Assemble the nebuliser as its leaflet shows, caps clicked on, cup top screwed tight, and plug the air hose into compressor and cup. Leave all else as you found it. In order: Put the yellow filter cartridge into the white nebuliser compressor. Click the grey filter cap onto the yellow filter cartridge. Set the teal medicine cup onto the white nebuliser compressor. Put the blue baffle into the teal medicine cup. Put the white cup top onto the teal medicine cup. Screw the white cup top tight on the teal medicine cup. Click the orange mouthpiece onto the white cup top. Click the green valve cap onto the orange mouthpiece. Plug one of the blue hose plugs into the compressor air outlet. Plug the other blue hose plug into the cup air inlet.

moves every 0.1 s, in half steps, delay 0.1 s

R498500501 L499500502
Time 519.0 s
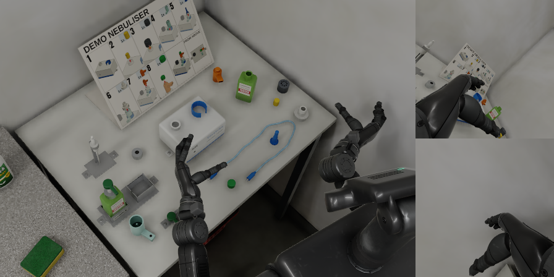C558 R618774449493508599600504506096t515488623i521606624m504606625r487607622l472604602e644805351 L510783413560499580579517441096t515512623i521394624m504394625r487393622l472396602e513806286

L499482502
L499458502
R499498502 L498428499e536508530
L498408499e513504537
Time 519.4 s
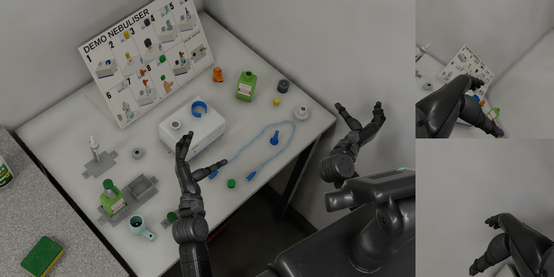C558 R618774449493508599600504506096t515488623i521606624m504606625r487607622l472604602e644805351 L510778413560499580579517441096t515512623i521394624m504394625r487393622l472396602e517807288

R500498500 L498408501e494500538
L498430501e488498532
L498458501e487498519
L498480499
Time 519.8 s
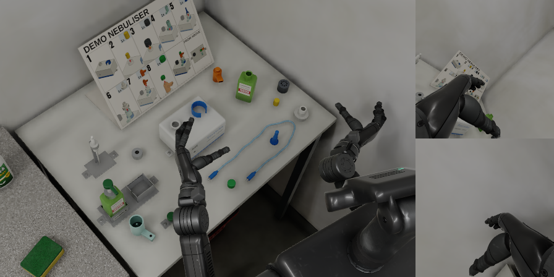C558 R618774449493508599600504506096t515488623i521606624m504606625r487607622l472604602e644805351 L510762413560499580579517441096t515512623i521394624m504394625r487393622l472396602e517807295

hold
hold
hold
B500501502
B503505512
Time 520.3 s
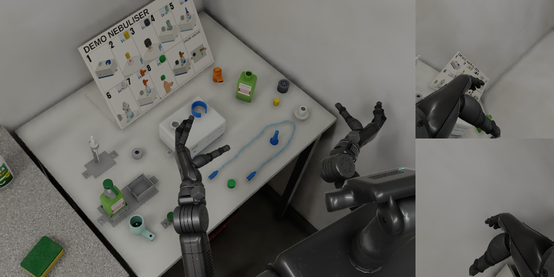C558 R618774449493508599600504506096t515488623i521606624m504606625r487607622l472604602e644805351 L510760413560499580579517441096t515512623i521394624m504394625r487393622l472396602e517807296

L498500501 B506513529
B510521547
B512527558
B512528560
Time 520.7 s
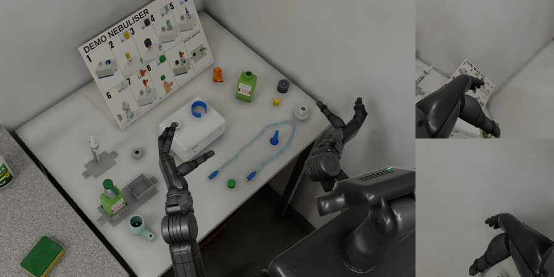C558 R600774451484508598599504516096t515488623i521606624m504606625r487607622l472604602e636805355 L496760406552499585584517449096t515512623i521394624m504394625r487393622l472396602e513807291

B511524553
B508517538
B504508519
hold
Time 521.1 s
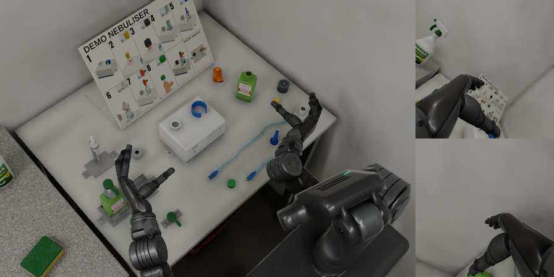C558 R570774452471508595596504529096t515488623i521606624m504606625r487607622l472604602e620805362 L474761392541499591590517460096t515512623i521394624m504394625r487393622l472396602e508807280

hold
hold
hold
hold
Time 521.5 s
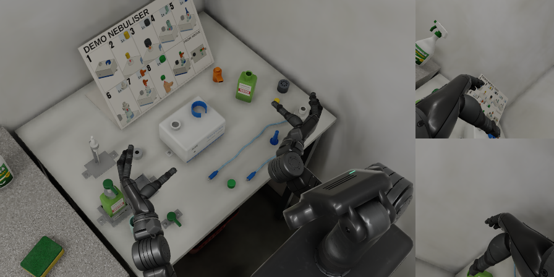C558 R572774452471508595596504529096t515488623i521606624m504606625r487607622l472604602e619805362 L476760393540499591590517460096t515512623i521394624m504394625r487393622l472396602e508807280

hold
hold
hold
L484504483493496501500e484496483
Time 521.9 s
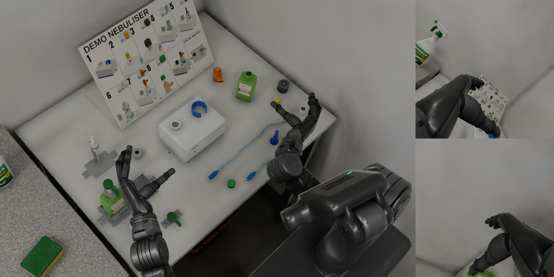C558 R571774452471508595596504529096t515488623i521606624m504606625r487607622l472604602e619805362 L475760393540499591590517460096t515512623i521394624m504394625r487393622l472396602e508807280

L465508463483490502500e469494464
L443512441470484505500e468492458
L432514428464480504500e472490463
L427516421462478503500e470488459
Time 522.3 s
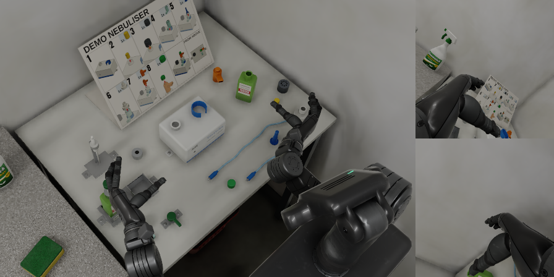C558 R572774452471508595596504529096t515488623i521606624m504606625r487607622l472604602e619805362 L467763384533513593593514465096t515512623i521394624m504394625r487393622l472396602e504806274

L427518423465480502500
L426520422466482500500
L423520423466482500500
L426518425464480499500
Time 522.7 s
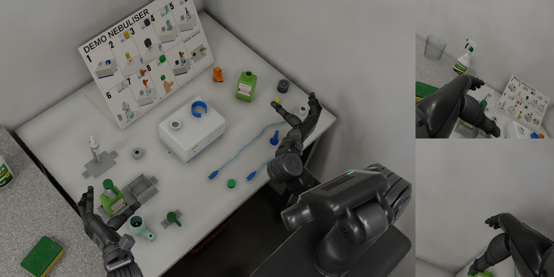C558 R572774452471508595596504529096t515488623i521606624m504606625r487607622l472604602e619805362 L452768368520536591597507476096t515512623i521394624m504394625r487393622l472396602e497803265

L433516431463480497500
L447512447470484498500
L462508464479488498500
L480504483
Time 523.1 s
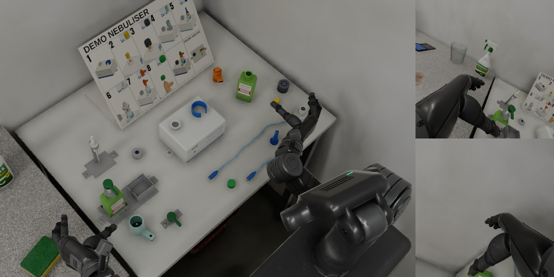C558 R571774452471508595596504529096t515488623i521606624m504606625r487607622l472604602e619805362 L440771354510555583599501487096t515512623i521394624m504394625r487393622l472396602e488798258

L491500495496498500500
hold
L501500503
hold
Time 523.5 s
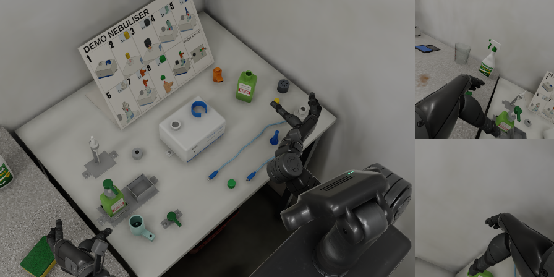C558 R571774452471508595596504529096t515488623i521606624m504606625r487607622l472604602e619805362 L438772353509557581599500489096t515512623i521394624m504394625r487393622l472396602e486796257

Rm500499500
Ri498500500m500485500r500492501l500499501
Ri496500500m500453485r500462496l502480507
Ri495500500m501445465r502437471l505448498
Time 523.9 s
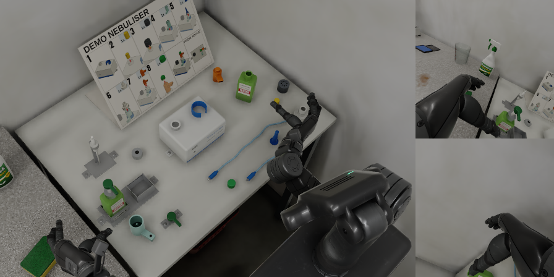C558 R571774452471508595596504529096t515488623i520606624m504596625r487601622l472603603e619805362 L438772353509557581599500489096t515512623i521394624m504394625r487393622l472396602e486796257

Rm502458453r502447450l507438471
Ri498500500m502482464r502474452l505459452
Rm501495483l502486462
Rm501499495r501500491l500500483
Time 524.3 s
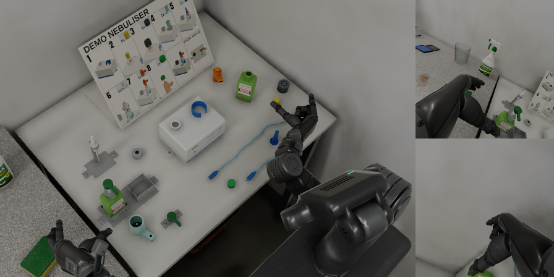C558 R571774452471508595596504529071t515488623i516605624m506544577r489540572l479538569e619805362 L438772353509557581599500489096t515512623i521394624m504394625r487393622l472396602e486796257

hold
Rm500500499r500500498l500501497
R500494504503500499500l501500499
R497486510507498499500l501500499e501500503
R494476515514496499500e500500504
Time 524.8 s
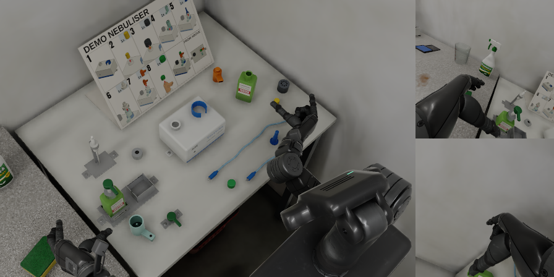C558 R571774452471507595596504529072t515488623i515606624m506544574r490540566l478539560e619805362 L438772353509557582599500489096t515512623i521394624m504394625r487393622l472396602e486796257

R492468520522494498500e500500504
R490458524527492496500e501500507
R486450527531488494500e502500510
R482444526534486491500e501500512
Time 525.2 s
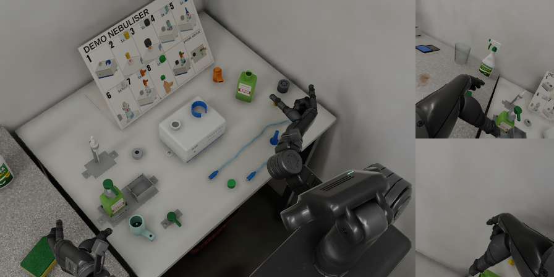C558 R570767455467495594594498533072t515488623i515606624m506543574r490540566l479539560e619805364 L438772353509557582599500489096t515512623i521394624m504394625r487393622l472396602e486796257

R477440526538482488500e501498514
R470440523540480485500e501498514
R464444522540476480500e501498516
R456450520538472475500e501498519
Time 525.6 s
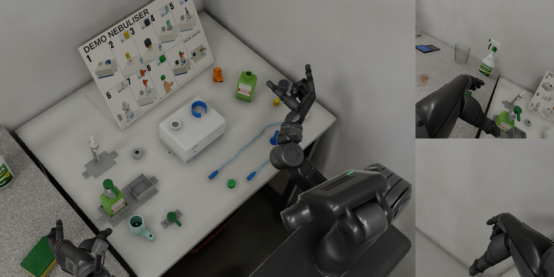C558 R565755460456475586589482541072t515488623i515606624m506543574r490540566l479539560e619805366 L438772353509557582599500489096t515512623i521394624m504394625r487393622l472396602e486796257

R451460520534470470500e501498519
R446474521528468468500e500496521
R445490523522466462500e500496521
R445508527513466457500e502496522
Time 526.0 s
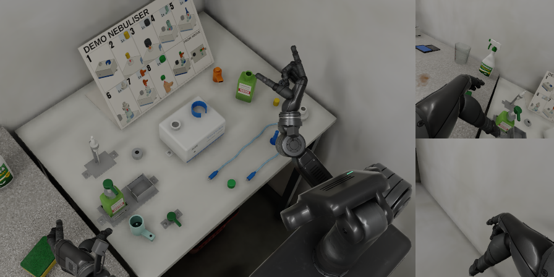C558 R554746463434467568574455550072t515488623i515606624m506543574r490540566l479539560e618805370 L438772353509557582599500489096t515512623i521394624m504394625r487393622l472396602e486796257

R449528532505468453500e502496522
R456546536497470451500e501496523
R469566542488474451500
R482582547479480450500e500496521
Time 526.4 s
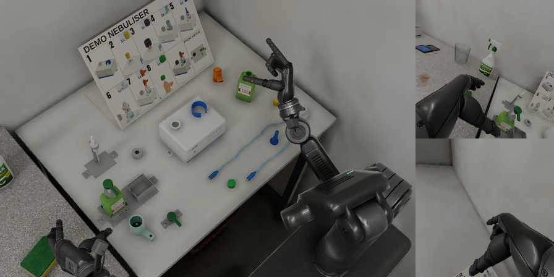C558 R543752468414487549544433560072t515488623i515606624m506543574r490540566l479539560e619804375 L438772353509557581599500489096t515512623i521394624m504394625r487393622l472396602e486796257

R498592551472484451500e495496518
R516602551464490452500e493498517
R533604549460496456500e498496517
R547604548456502459500
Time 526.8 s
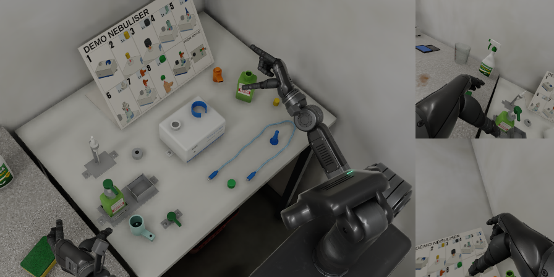C558 R541771477410525536513436576072t515488623i515606624m506543574r490540566l479539560e619803380 L438772353509557581599500489096t515512623i521394624m504394625r487393622l472396602e486796257

R557598542454506462500
R564592534453510464500
R570586526455514469500e494498515
R571576519458516473500e493498512
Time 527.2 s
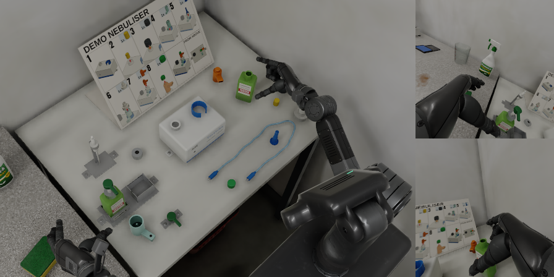C558 R553793485422557526501460592072t515488623i515606624m506543574r490540566l479539560e619802383 L438772353509557581599500489096t515512623i521394624m504394625r487393622l472396602e486796257

R570568512460516477500e496498512
R564554507465516481500e499496511
R555544502470516484500e500496509
R545534501477514488500e500496509
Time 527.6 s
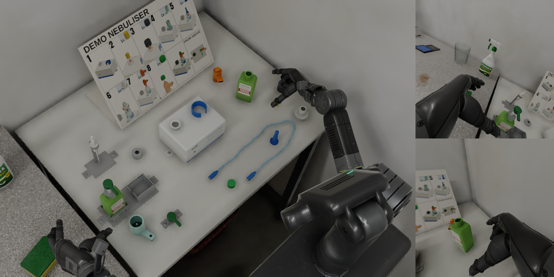C558 R567808488435575515508486599072t515488623i515606624m506543574r490540566l479539560e619801385 L438772353509557581599500489096t515512623i521394624m504394625r487393622l472396602e486796257

R536524501482510491500e499498506
R523516499488506493500
R512508499493504496500
hold
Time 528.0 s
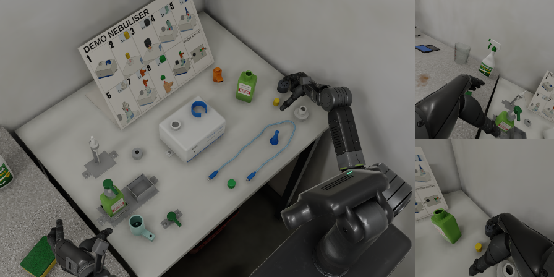C558 R575813488441580510515499599072t515488623i515606624m506543574r490540566l479539560e618801387 L438772353509557581599500489096t515512623i521394624m504394625r487393622l472396602e486796257

hold
R498498499
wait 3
R498498499
hold
R498498499
hold
hold
Rt500504501i500496501
Rt500510501i500491501
Rt500511501i500489501
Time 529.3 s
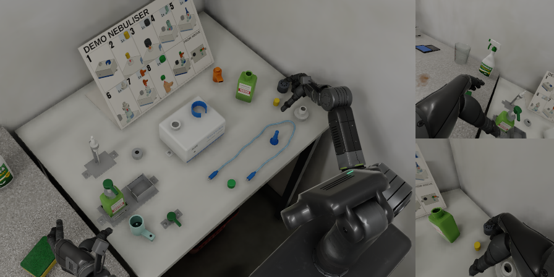C558 R576814488442581509516500599070t515489623i515604624m506543574r490540566l479539560e618801387 L438772353509557581599500489096t515512623i521394624m504394625r487393622l472396602e486796257

Rt500513500i500487500
Rt500512500i500487500
Rt500513500i500487500
Rt500514500i500487500
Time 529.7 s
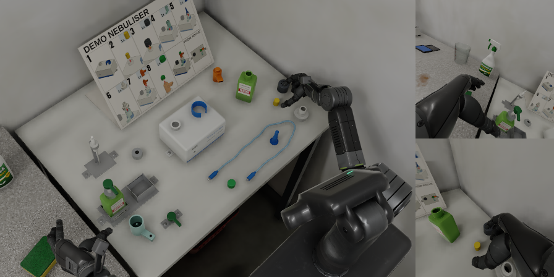C558 R576814488442581509516500599047t515504624i516588625m506543574r490540566l479539560e618801387 L438772353509557581599500489096t515512623i521394624m504394625r487393622l472396602e486796257

Rt500503500i500496500
Rt501515498i501485498m500500498r500500498l500501498
Rt500501500i500497500m500500501r500501500l500501500
Rt499503500i499498500m500500501r500500501
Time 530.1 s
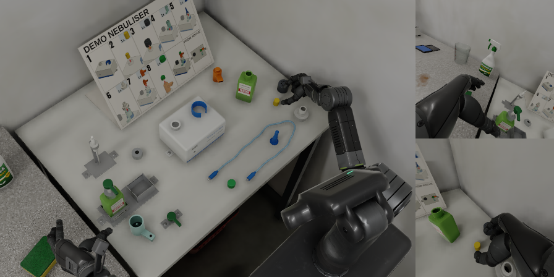C558 R576814488442581509516500599029t515516624i516576625m506544574r490540566l479539559e618801387 L438772353509557581599500489096t515512623i521394624m504394625r487393622l472396602e486796257

Rt500507499i500493499m500500501r500500501l500500501
Rt502524495i503477494m500500497r500500497l500500498
Rt500500501i500502501m500500499r501500500l500499500
Rm500500501r500500501
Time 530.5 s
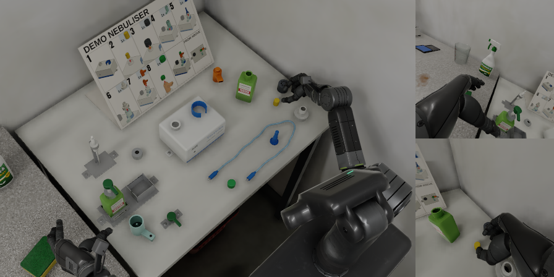C558 R576814488442581509516500599011t516528623i517563623m506543574r490540565l478539559e618801387 L438772353509557581599500489096t515512623i521394624m504394625r487393622l472396602e486796257

hold
Rt500494500m500500501
hold
hold
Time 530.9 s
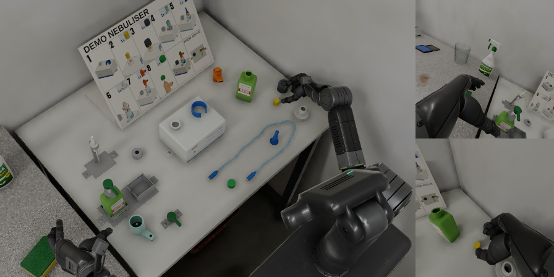C558 R576814488442581509516500599023t515520625i516573626m506543574r490540566l478539560e618801387 L438772353509557581599500489096t515512623i521394624m504394625r487393622l472396602e486796257

R493512501t500504500i500496500
R487526502t500507499i500495499m500500499r500500499
R483534502t500502500i500497500m500501500r500500499
R485532503t500501500i500497500m500501500
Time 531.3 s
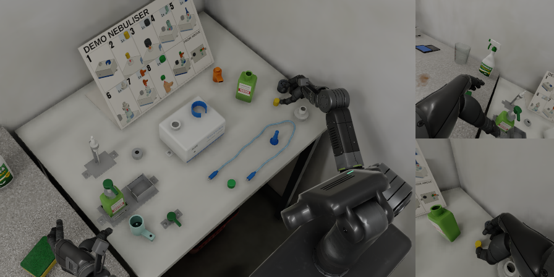C558 R574817488442581509515500599017t515524624i516570625m506543574r490540566l478539560e618801386 L438772353509557581599500489096t515512623i521394624m504394625r487393622l472396602e486796257

R486530501t500505499i500493499m500500499r500500499l501501499
R488524501t500503500i500496500m500499500r500500501l501501500
R493514501t500503500i500496500r500500501
Rt500501501i500497501m500500501
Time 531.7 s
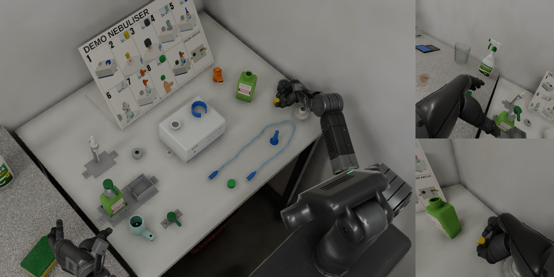C558 R572823488442581509516500599012t515527624i516565625m506543574r490540566l479539559e615802385 L438772353509557581599500489096t515512623i521394624m504394625r487393622l472396602e486796257

Rt500503501i500495500
Rt500503500i500495500
Rt499505500i500494500
R498494499t500502499i500497499
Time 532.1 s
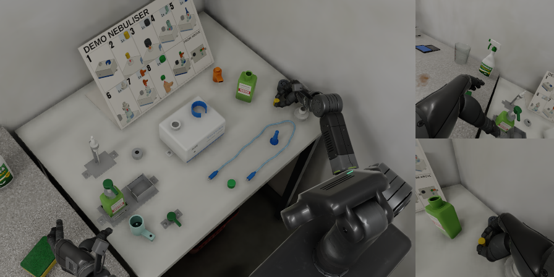C558 R572823488442581509516500599008t515529625i516561626m506543574r490540566l479539560e615802385 L438772353509557581599500489096t515512623i521394624m504394625r487393622l472396602e486796257

R496476498t500509498i501492497m500500498r500500498l500500499
R488454496500498500500t502515495i503486494m500500497r500500497l500500497
R470432489500490500500t502518495i503484494m500500497
R449424480498480499500m500500497r500500497l501500497
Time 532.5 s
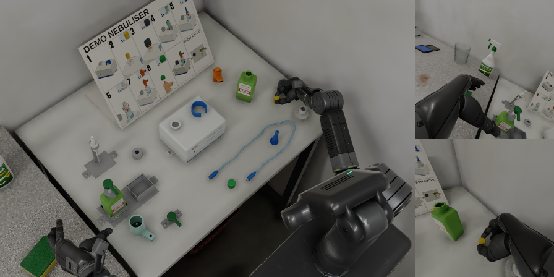C558 R570818488442581509515500599006t515530624i516559625m506544572r490540564l479540558e615802386 L438772353509557581599500489096t515512623i521394624m504394625r487393622l472396602e486796257

R435420473498474499500t502517495i502484494m500500497r500500497
R427422471500472500500m500500497l501500498
R422428468500472500500m500500497r500500497l500500498
R416432467500470500500
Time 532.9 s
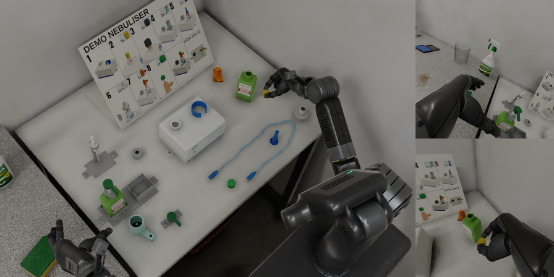C558 R557802482441581498497500600006t515531624i516559625m507544569r490540561l479540555e614799392 L438772353509557581599500489096t515512623i521394624m504394625r487393622l472396602e486796257

R411442462499470502500m500500497r500501497l500500498
R406454459499470502500
R402470459500470500500m500500497r500501498l500501498
R398482458500470500500
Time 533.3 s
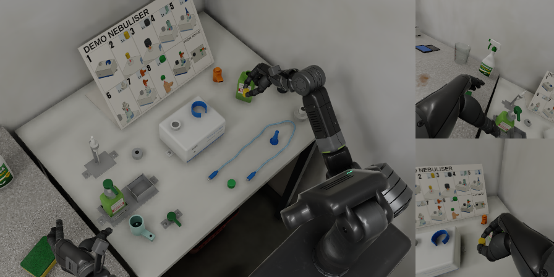C558 R540792473443581486477500597006t515531624i516559625m507544566r490541558l479540553e609796400 L438772353509557581599500489096t515512623i521394624m504394625r487393622l472396602e486796257

R396492457500470500500
R395496454499472502500m500501498r499501499l500501499
R397498455499472502500
R395500454499472502500
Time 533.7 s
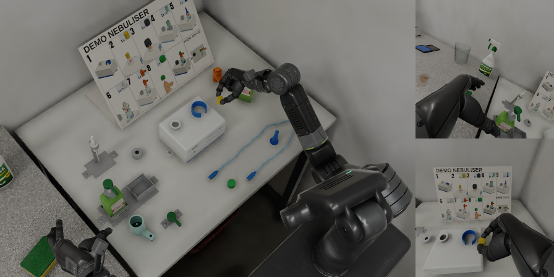C558 R519790464447581475458500591006t515531624i516559625m507545563r490541557l478541551e599795404 L438772353509557581599500489096t515512623i521394624m504394625r487393622l472396602e486796257

R396502457500474500500r500502499
R396504457500474500500
R406508459502474501500
R418514463502476501500
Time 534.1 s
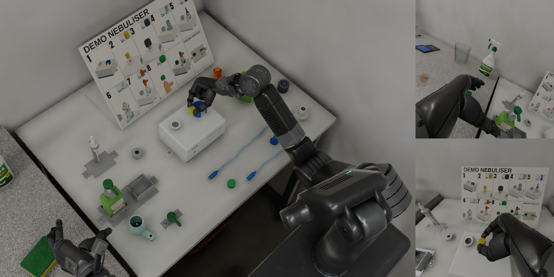C558 R498791455453581465442501581006t515531624i516559625m507545563r490543556l478541551e587792406 L438772353509557581599500489096t515512623i521394624m504394625r487393622l472396602e486796257

R445524476500484500500
R471530487499494502500
R493522496
hold
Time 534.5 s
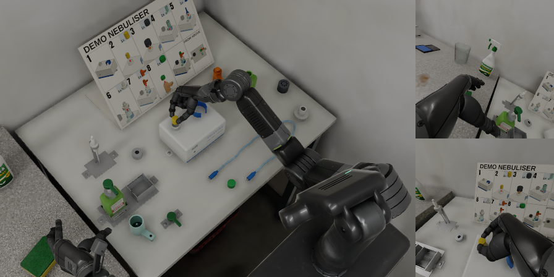C558 R488796450456581461434501575006t515531624i516559625m507545563r490543556l478541551e580791405 L438772353509557581599500489096t515512623i521394624m504394625r487393622l472396602e486796257

R503498499
R503498499
hold
hold
hold
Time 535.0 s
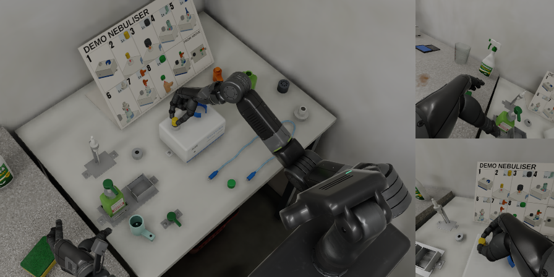C558 R488797450456581461434500575006t515531624i516559625m507545563r490543556l478541551e580791404 L438772353509557581599500489096t515512623i521394624m504394625r487393622l472396602e486796257

R504498502
hold
R504498500
hold
hold
